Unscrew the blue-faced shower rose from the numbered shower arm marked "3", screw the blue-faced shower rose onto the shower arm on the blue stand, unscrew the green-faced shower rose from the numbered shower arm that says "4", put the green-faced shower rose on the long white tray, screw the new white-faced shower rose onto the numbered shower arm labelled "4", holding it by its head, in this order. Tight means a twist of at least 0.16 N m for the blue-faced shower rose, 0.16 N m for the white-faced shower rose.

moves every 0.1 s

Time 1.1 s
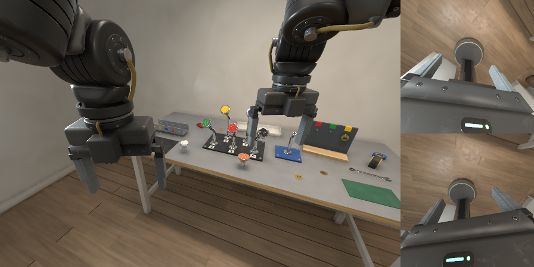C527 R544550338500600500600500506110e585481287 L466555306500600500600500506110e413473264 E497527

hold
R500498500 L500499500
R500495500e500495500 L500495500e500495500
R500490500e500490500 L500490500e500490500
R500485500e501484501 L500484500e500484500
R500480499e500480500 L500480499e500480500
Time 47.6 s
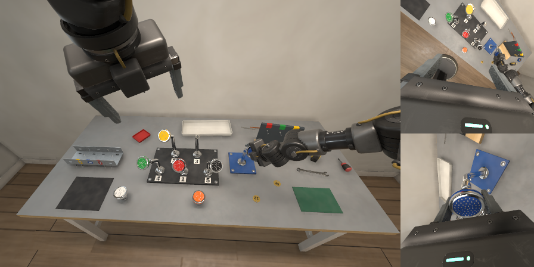C544 R560657380487575565542563435064e612561314 L474544315502593538590482540110e411469277 E503545

R500505506
R500504504
hold
hold
hold
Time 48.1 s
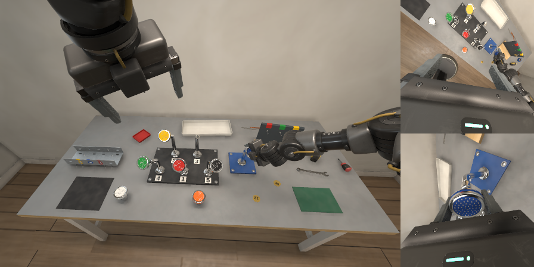C544 R560659381487575565542563435064e610562315 L474544315502593538590482540110e412469277 E503545

hold
R500501504501510510500
R500500505501520520500
R500500505502528528500
R500500505502530529500
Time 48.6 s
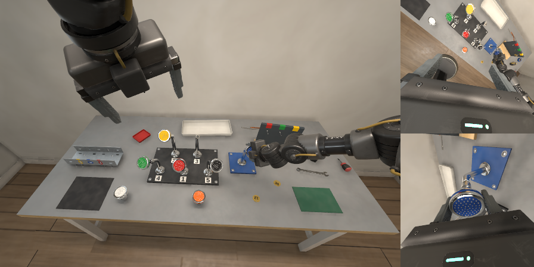C544 R560659382486573567521569430064e614567313 L475544315502593538590482540110e412469278 E503545

R500500506502531530500
R501500506502531531500
R501500506502531531500
R501500506502531531500e504522490
R502500505502531531500e502521491
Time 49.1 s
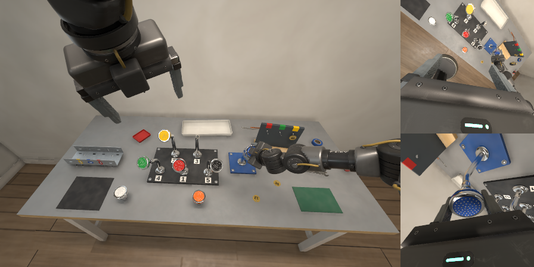C544 R560658383489564576447561441064e619578307 L474544315502593538590482540110e412469278 E503545

R502500505502532531500e501524490
R502500505502532531500
R502500505502532531500
R503500505502532531500
R503501505502532531500
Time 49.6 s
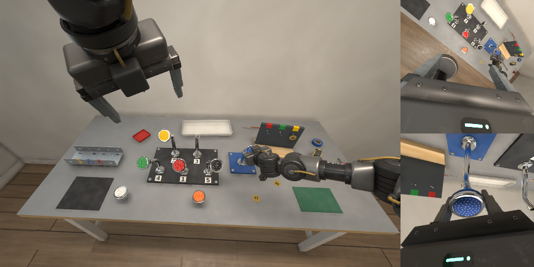C544 R560657383498558581404522482064e619589301 L474543315502593538590482540110e411469277 E503545

R503501504502531530500
R503501504502531530500
R503501504502532531500
R503502503502532531500
R503501503501532531500
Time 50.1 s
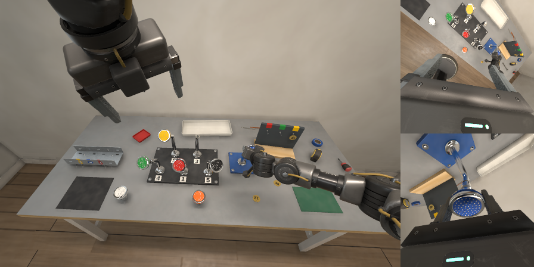C544 R561657383509558581406477526064e616602295 L474543315502593538590482540110e411469277 E503545

R503500501501532531500
R502500500501531531500
R502499499501531531500
R502498498501532531500
R502498498501530529500
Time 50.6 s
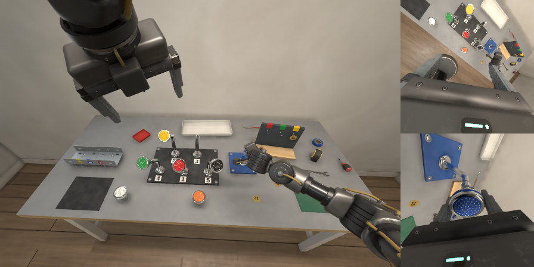C544 R562658382518564575452439563064e609616287 L474544315502593538590482540110e411468277 E503545

R501497498501521520500
hold
hold
hold
R500499499500500500500
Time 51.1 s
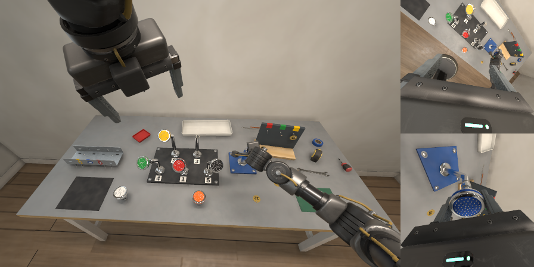C544 R563658381520567571482431570064e604621284 L474544315502593538590482540110e412468276 E503545

hold
hold
hold
hold
hold
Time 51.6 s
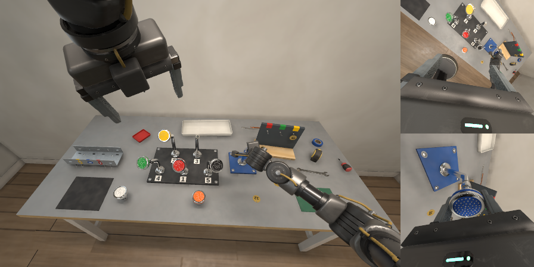C544 R563658381520567571482431570064e604621285 L474544315502593538590482540110e412468277 E503545

hold
hold
R500499499
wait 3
R500498499500500500510
R501497499499498497500
R500497499495483485500
R498499499491466471500
R498501500489455461500
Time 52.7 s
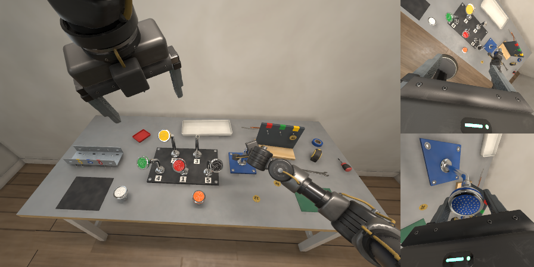C544 R563657382517568572457440567074e607618286 L475544315502593538590482540110e412468277 E503545

R498502500489452459500
R498502501490452459500
R497501500491451459500
R497501500493451459500
R498501500494451459500
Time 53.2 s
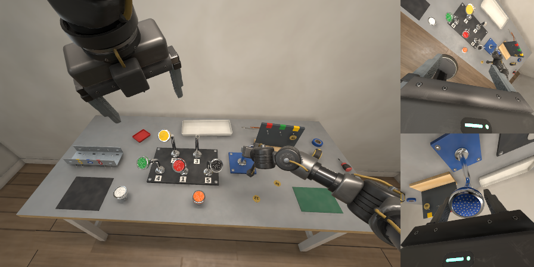C544 R561658382507570571400501510074e614604295 L474544315502593538590482540110e411468277 E503545

R499501500495452458500
R500500500496454457500
R500500499497455456500
R500499500498455455500
R500499500498455455500
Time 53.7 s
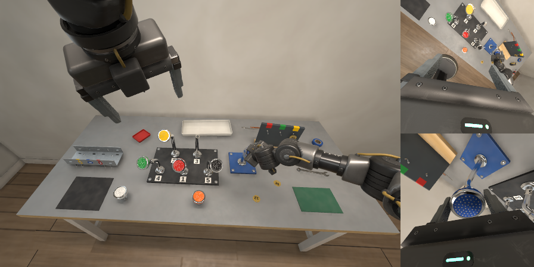C544 R561658382503570571445561442074e616588304 L474544315502593538590482540110e411468277 E503545

R499499500497455455500
R499500500497455455500
R500500500498458458486
R500500500498470471500
R501500500499488488500e495489506
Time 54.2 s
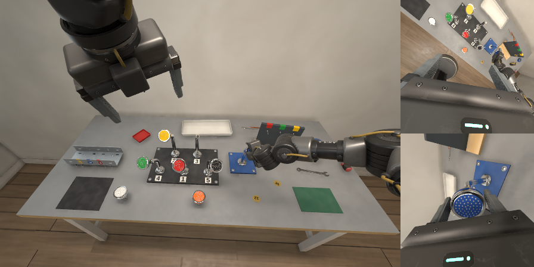C544 R561658382503570571537565434073e612574312 L475544315502593538590482540110e412468277 E503545

R500500499500513512500e500501500
R499499501502533532500
R499499501502543543500
R499499501502544545500e511535480
R499499501502545545500
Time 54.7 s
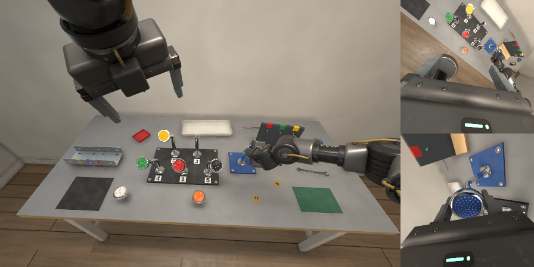C544 R561658382503571571477569432064e614581308 L474544315502593538590482540110e411468277 E503545

R499499501502546546500
R499499501502547547500
R499499501503548547500
R499498501503547547500
R499498501503548547500
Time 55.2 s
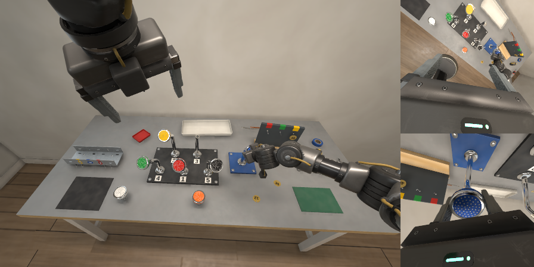C544 R561658381503571570407528476064e616597298 L474543315502593538590482540110e411468277 E503545

R499498501502548547500
R499498501502548547500
R499498501503547547500
R499498501503548547500
R499498501503547547500
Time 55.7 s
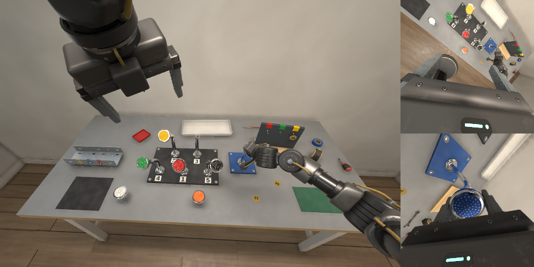C544 R561658382503571570432450553064e611613288 L474543315502593538590482540110e411468277 E503545

R499498501502548548500
R499498501502548547500
R499499501502547547500e464535476
R499499501502548547500
R499499501502547547500
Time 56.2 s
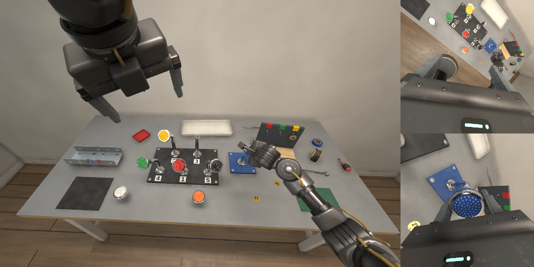C544 R561658382503571571523431568064e597630277 L474543315502593538590482540110e411468277 E503545

R500499501502548547500
R499499501502548548500
R499499501502548548500
R499499501503547547500e453512491
R499499501503547547500
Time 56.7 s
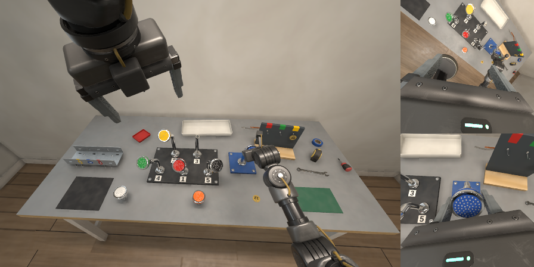C544 R561658382504571570599488508064e576639270 L474543315502593538590482540110e411468277 E503545

R499499501503547548500
R499499501503547548500
R499499501503546547500
R499499501503547547500e461496503
R499499501502546546500e482497502
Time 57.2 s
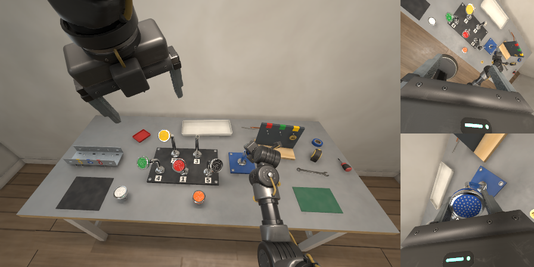C544 R561658382504571571558556441064e552639269 L475544315502593538590482540110e412468277 E503545

R499499501502533533500e497499501
R499499501501517517500
hold
hold
R499499501500500500510
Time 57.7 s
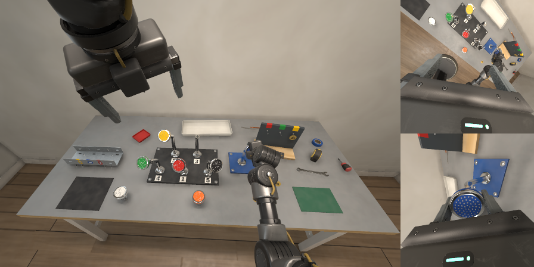C544 R561659382503571570520569430064e551639269 L474544315502593538590482540110e411468277 E503545

R499499501500497498500
R499499501500483483500
R500499501499467467500
R501500500498457457500
R501500500497453454500
